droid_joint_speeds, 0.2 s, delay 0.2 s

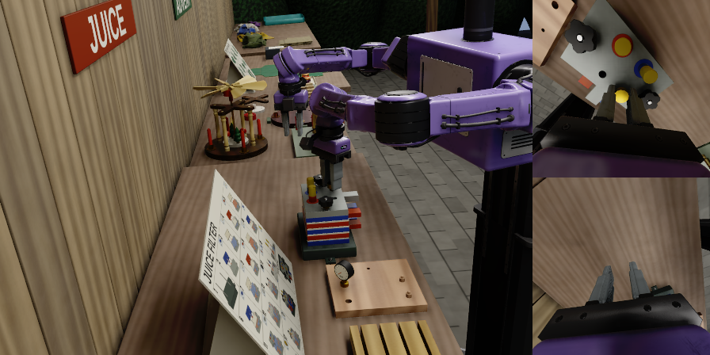R joints 127 106 57 126 -55 -122 5, 351 -434 1032, -1 0 -100, -86 51 0, 30. L joints 92 1 81 96 62 98 83, 363 -111 995, 0 0 -100, 30 -95 0, 23. Torso joints 830. Base. Camera 817 1016 1548, -23 -89 -40, -96 28 -8

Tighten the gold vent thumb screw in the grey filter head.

[0.00, 0.00, 0.00, 0.00, 0.00, 0.00, 0.00, 0.68, 0.15, -0.03, -0.12, 0.00, 0.23, -0.19, -2.00, 1.00, 0.000, 0.000, 0.000, 0.00]
